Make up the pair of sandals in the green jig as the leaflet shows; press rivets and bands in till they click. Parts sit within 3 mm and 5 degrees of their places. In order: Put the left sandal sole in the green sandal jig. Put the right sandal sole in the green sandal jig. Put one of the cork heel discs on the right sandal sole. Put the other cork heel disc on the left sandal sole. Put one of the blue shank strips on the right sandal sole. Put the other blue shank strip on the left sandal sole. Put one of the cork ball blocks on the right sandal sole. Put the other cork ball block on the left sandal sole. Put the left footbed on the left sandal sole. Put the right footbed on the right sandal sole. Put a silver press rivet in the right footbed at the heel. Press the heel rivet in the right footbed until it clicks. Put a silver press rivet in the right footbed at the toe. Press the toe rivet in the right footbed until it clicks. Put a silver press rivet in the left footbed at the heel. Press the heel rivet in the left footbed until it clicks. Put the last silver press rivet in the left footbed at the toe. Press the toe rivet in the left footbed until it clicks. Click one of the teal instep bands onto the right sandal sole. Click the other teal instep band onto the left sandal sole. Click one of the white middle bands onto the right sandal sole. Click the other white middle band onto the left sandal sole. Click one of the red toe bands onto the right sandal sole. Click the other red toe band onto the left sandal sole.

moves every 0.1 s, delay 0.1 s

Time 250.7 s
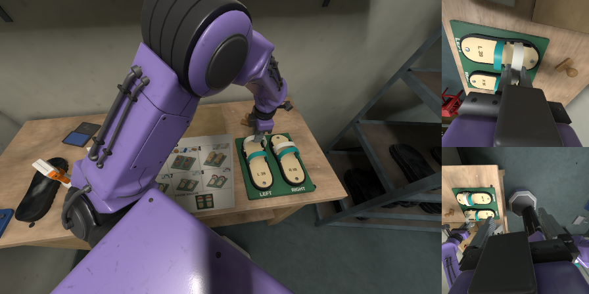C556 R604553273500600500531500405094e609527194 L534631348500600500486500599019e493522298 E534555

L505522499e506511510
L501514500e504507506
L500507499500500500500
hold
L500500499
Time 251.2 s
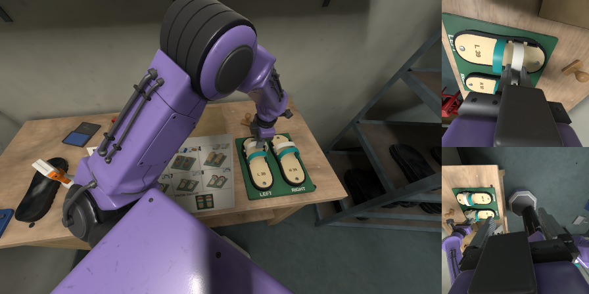C556 R604553273500600500531500405094e609527194 L536637347500600500485500599019e495525301 E534555

hold
hold
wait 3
L499505500
L498510500500499500500
L498513500
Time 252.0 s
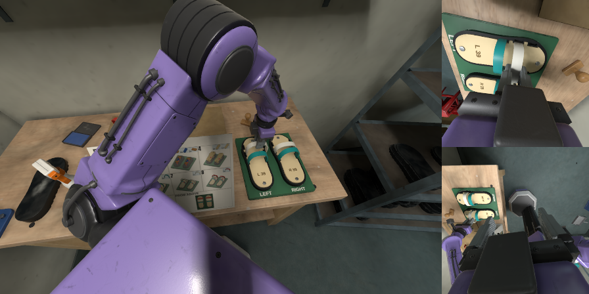C556 R604553273500600500531500405094e609527194 L536638347500600500485500599019e495525301 E534555

L498513500
L499511501
L500510500
L500506500
L500503500
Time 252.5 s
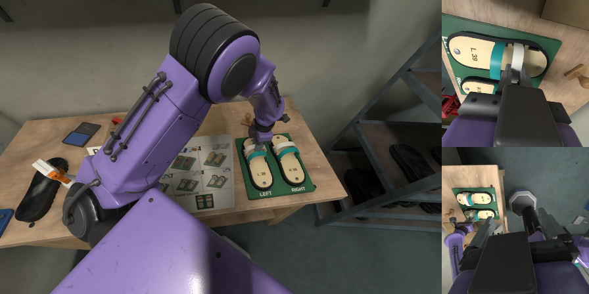C556 R604553273500600500531500405094e609527194 L535643347500600500484500599019e497528303 E534555

hold
hold
L500506500
L500512500
L500516500
L500517500
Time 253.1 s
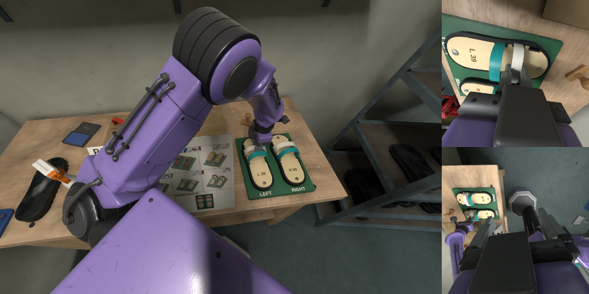C556 R604553273500600500531500405094e610527194 L535644347500600500484500599019e497529303 E534555

L499517501
L499516501
L499511501
L499505501
L499500501
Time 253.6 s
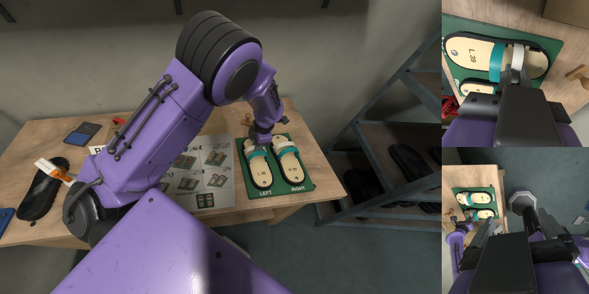C555 R604553273500600500531500405094e610527196 L536645349501600501484499599019e498529305 E534555

L499497501
L499496501
hold
hold
L500497499
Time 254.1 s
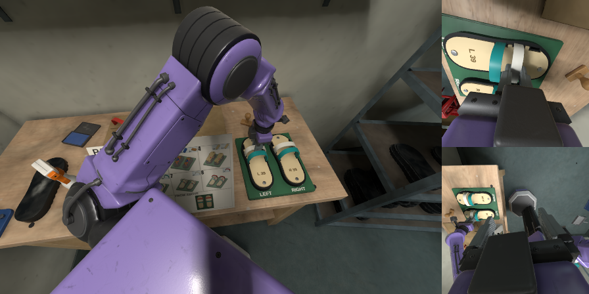C556 R604553273500600500531500405094e609527194 L535644347500600500484500599019e497528303 E534555

hold
hold
hold
hold
L500502500
L500504500499500500510
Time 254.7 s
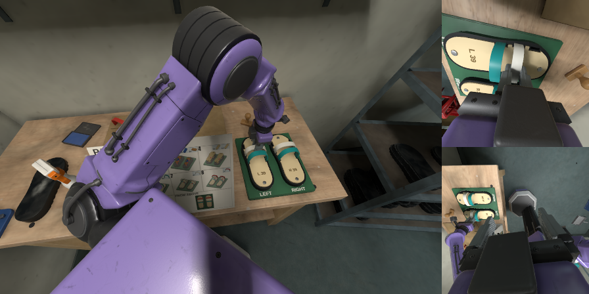C556 R604553273500600500531500405094e609527194 L535644347500600501484499599019e497528303 E534555

L499504500499500500508
hold
hold
L500499500
L500490500
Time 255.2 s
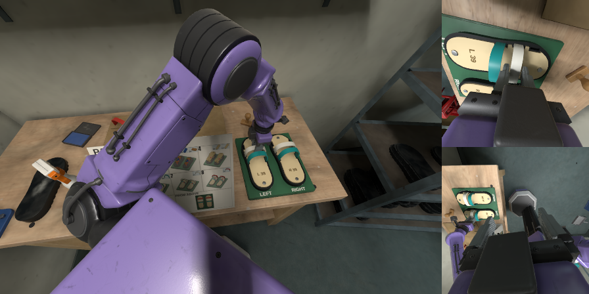C556 R604553273500600500531500405094e609527194 L535645347500600500484500599027e497529303 E534555

L498478500500501500500
L488465504500505500500
L475459508500510500507
L460466514500516500500
L448480518500520500500e459479512
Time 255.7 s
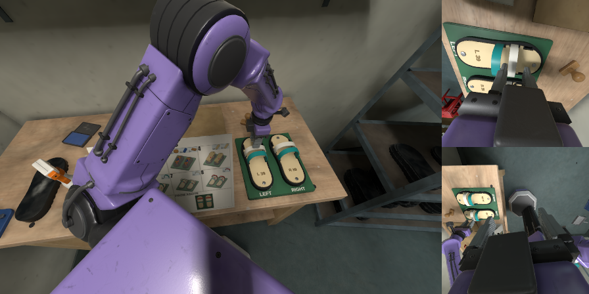C556 R604553273500600500531500405094e609527194 L529632350501600500493500600034e489521302 E534555

L441493521500523501500e458485519
L439500522500524501500
L439502522500525501500
L439502521500525500500
L438502521500524500500
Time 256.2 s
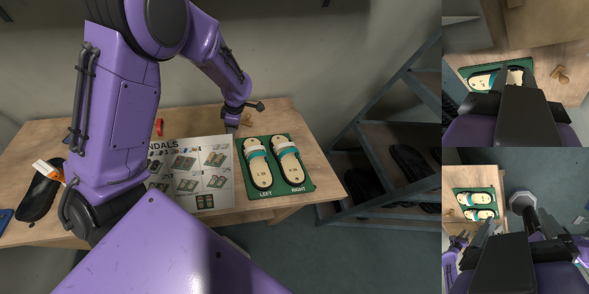C556 R604553273500600500531500405094e610527194 L507631357500600500524500597034e475516307 E534555

L438502521500524500500
L438502522500524501500
L438502522500525501500e451504513
L439502522500525501500e450506512
L439502521500524500500e449509510
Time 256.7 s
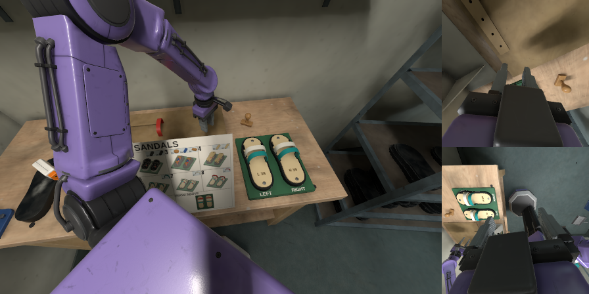C556 R604553273500600500531500405094e609527194 L478632367500600500559500580034e451516315 E534555

L439502521500524500500e451510507
L438502521500524501500e452513505
L438502522500524501500
L439502522500524501500
L439502522501525500500
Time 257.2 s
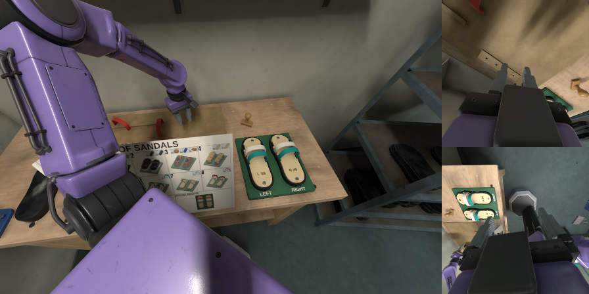C556 R604553273500600500531500405094e610527194 L453632376500600500583500555034e431522317 E534555

L439502522501525500500
L439502522501524501500
L441503521500523501500e477517502
L449506518500520501500e490513506
L459509515500517501500e499510508
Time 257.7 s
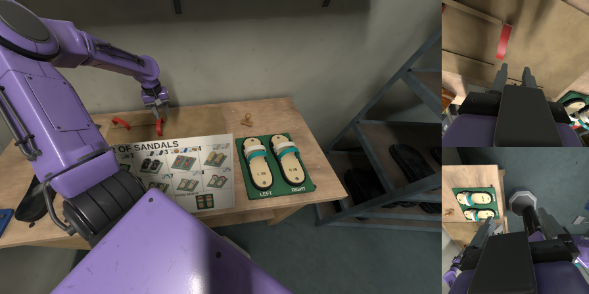C556 R604553273500600500531500405094e610527194 L428634384501600500597499524034e417529317 E534555

L474512509e502509509
L487514505e502508508
L496511501500502500500e501505505
hold
L500502500
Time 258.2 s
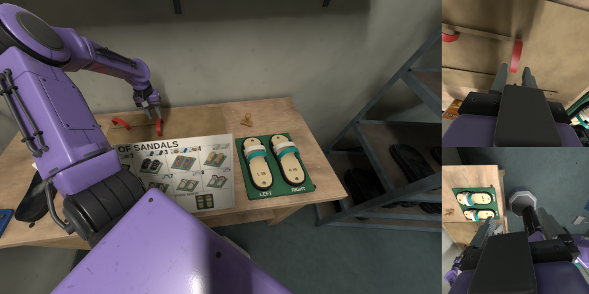C556 R604553273500600500531500405094e610527194 L421638386500600500599500515034e417532320 E534555

hold
hold
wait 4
L500509500
L500518500501500500500
L499526500
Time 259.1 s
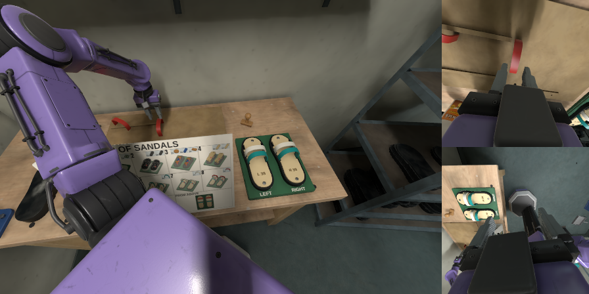C556 R604553273500600500531500405094e609527194 L421641387500600500599500514034e418534321 E534555

L500527500
L500524500
L500519500
hold
L500505500
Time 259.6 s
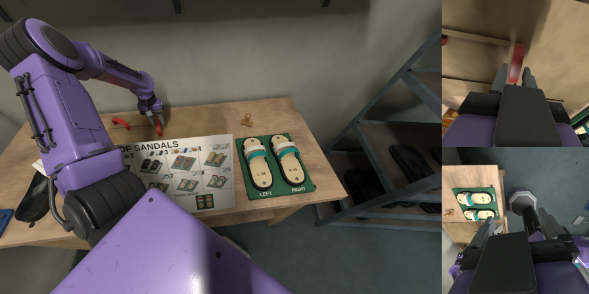C556 R604553273500600500531500405094e610527194 L421650386500600500599500514034e418538324 E534555

hold
L500500500500500500466
hold
hold
hold
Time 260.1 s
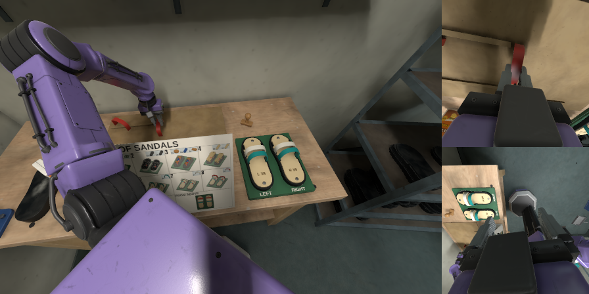C556 R604553273500600500531500405094e610527194 L421650387500600500599500514019e418539324 E534555

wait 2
L501489500
L504479499500501500500
L519470496500506500500
L536471492500511500500e510479490
L554478489500516500500e516481494
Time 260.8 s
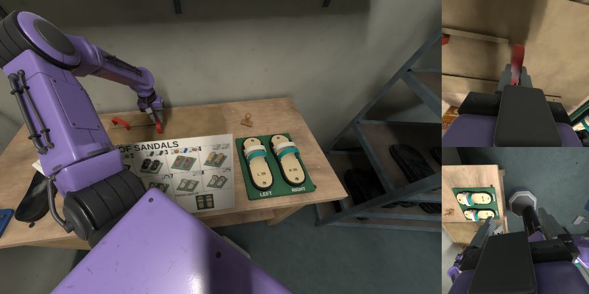C556 R604553273500600500531500405094e610527194 L426643386500600501600500509019e420533322 E534555

L564487488500519500500e520486499
L570494487500521500500e525489504
L571497487500522500500e527493506
L571498487499522500500e528495507
L571498487500522500500
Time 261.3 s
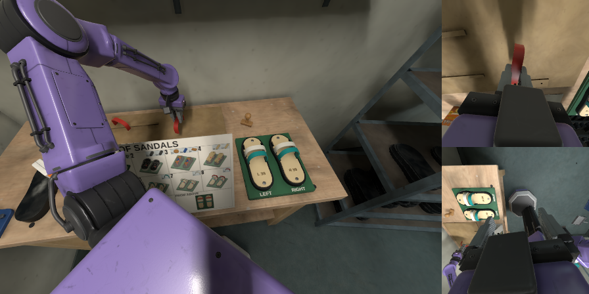C556 R604553273500600500531500405094e609527194 L454639381499600501598501480019e430528323 E534555

L571497486500522499500
L571497486500522499500
L571497486499522499500
L571498487499522499500
L571498487500522499500e535506508
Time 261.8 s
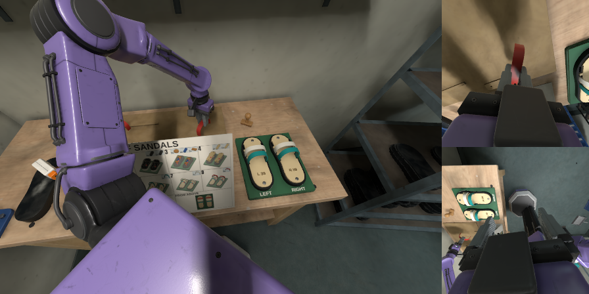C556 R604553273500600500531500405094e609527194 L483638376500600500587500450019e444528326 E534555

L571497487500522499500e535508507
L571497487500522500500e537510506
L571497487500522500500
L571497487500521499500
L571497486500521499500
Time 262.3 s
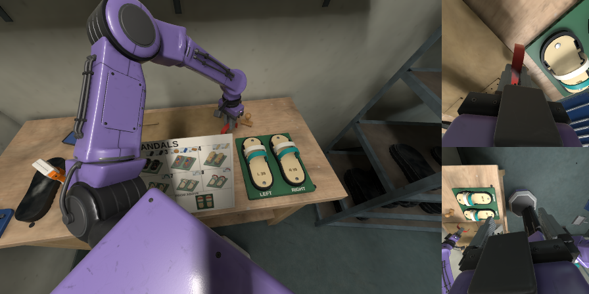C556 R604553273500600500531500405094e609527194 L513637371500600500567500426019e461532329 E534555

L571497487500521499500
L571497487500522499500
L571498487500522499500
L571498487501522499500
L570498487501522499500
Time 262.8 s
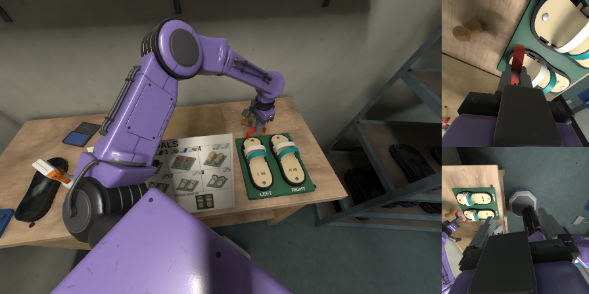C556 R604553273500600500531500405094e609527194 L540636366500600499544499410019e475539328 E534555

L567498487501521499500
L559501489500518500500
L549505491500515500500
L531511495
L516514498501505499500
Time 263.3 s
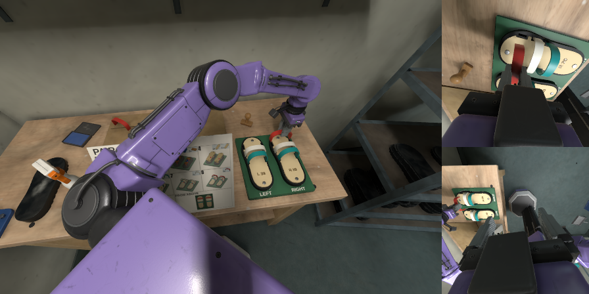C556 R604553273500600500531500405094e609527194 L566637361500600499517499401019e496556323 E534555

L505511500
L500506501
hold
hold
hold
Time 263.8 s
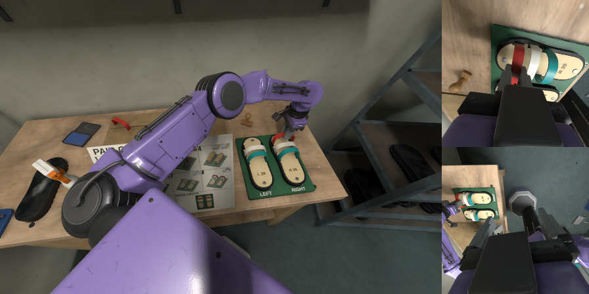C556 R604553273500600500531500405094e610527194 L567640361501600500515500401019e498558322 E534555

hold
hold
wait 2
L500505500
L499510500
L499514499499500501500
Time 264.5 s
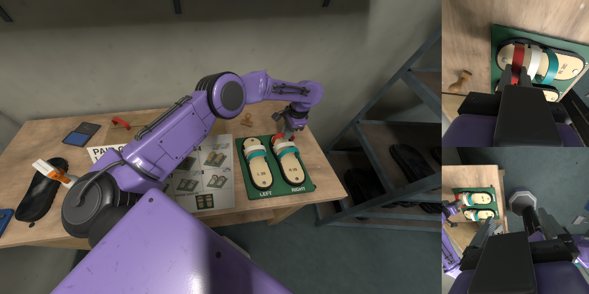C556 R604553273500600500531500405094e609527194 L567641362501600500515500401019e498558323 E534555

L499512500
L500511500
L500510500
hold
hold
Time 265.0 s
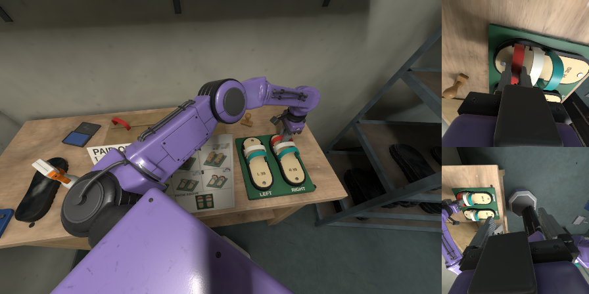C556 R604553273500600500531500405094e609527194 L567646361500600499515499401019e499562322 E534555

hold
hold
L500507500
L500514500
L500519500
L499519499
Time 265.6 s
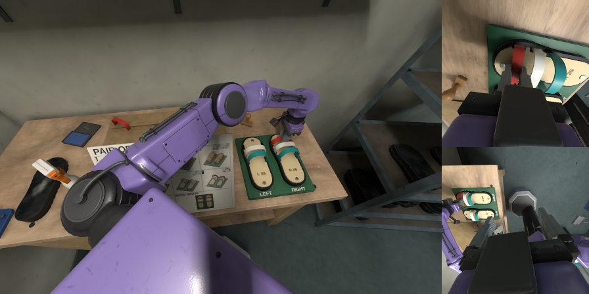C555 R604553273500600500531500405094e610527195 L568648362500600500515500401019e500564323 E534555

L499520500
L499519500
L499513500e497505503
L499506500e496500503
L499500500e496496502
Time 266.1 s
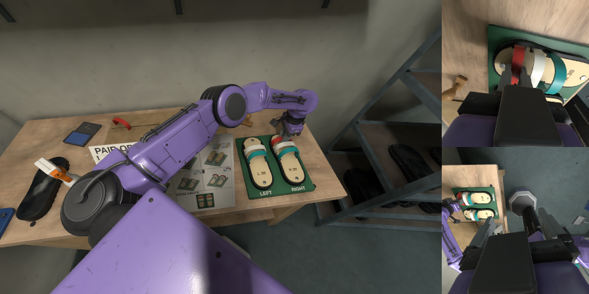C555 R604554273500600500531500405094e610528195 L568648362500600501515501401019e500565324 E534555

L499496500e497495501
L499495500e497496500
Le497499501
L499496499500500500500
hold
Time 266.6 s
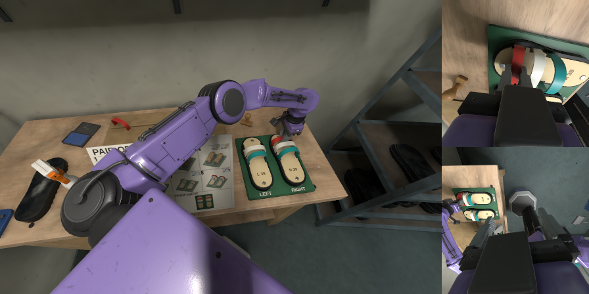C556 R604553273500600500531500405094e609527194 L567647361500600500515500401019e498563323 E534555

L499498499
hold
hold
L499501500
L499503499499500500510
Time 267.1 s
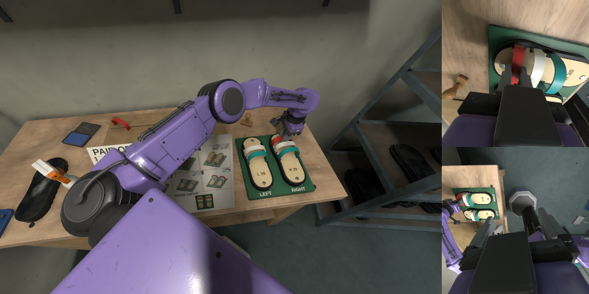C556 R604553273500600500531500405094e609527194 L567647361500600500515500401019e498563323 E534555

L499503499499500500508
hold
hold
L500499500
L499490500
L497479500500499500500
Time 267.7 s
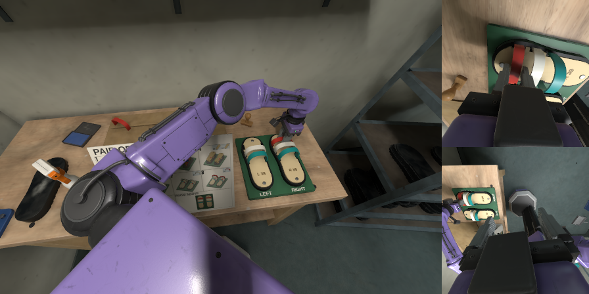C556 R604553273500600500531500405094e609527194 L567648361500600500515500401027e498564323 E534555

L487465502500496500500
L475459504500491500507
L458465507500485500500
L445478508500480500500
L437490509500477500500
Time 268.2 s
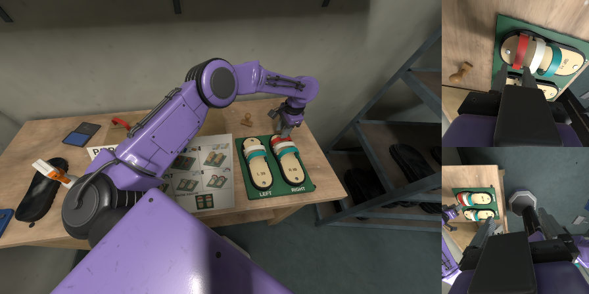C556 R604553273500600500531500405094e609527194 L558634363500600500526500403034e487547326 E534555

L434497510499475500500
L433500511499475501500
L433501510499475501500
L434500510500475501500e457477501
L434500510500475500500e458480499
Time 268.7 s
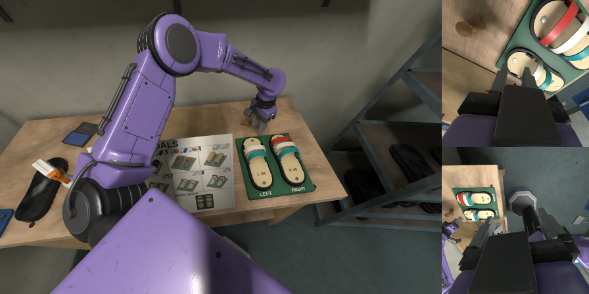C556 R604553273500600500531500405094e609527194 L532633367500600500558500418034e470533327 E534555

L434500510500475500500e459483498
L434501510499476500500
L434500510499476501500
L434500510499476501500
L434500510500475501500
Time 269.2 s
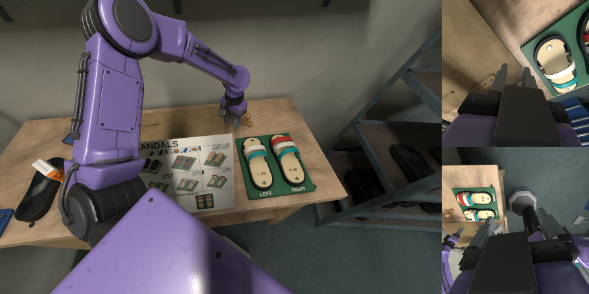C556 R604553273500600500531500405094e610527194 L504633371501600500583499444034e453526325 E534555

L435500510500475501500
L435500510500476501500e467493492
L435500510500476500500
L434500510500476500500
L434500510500475500500
